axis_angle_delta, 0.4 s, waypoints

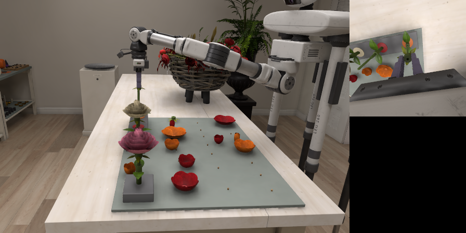R 846 -217 1101, 0 -1 -100, -16 -99 1, 20. Base. Camera 1053 999 1381, -29 -90 -33, -96 29 4

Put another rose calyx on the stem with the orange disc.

position: 0.0 0.0 -1.2; gripper: 2.0
base: 0.0 0.0 0.0
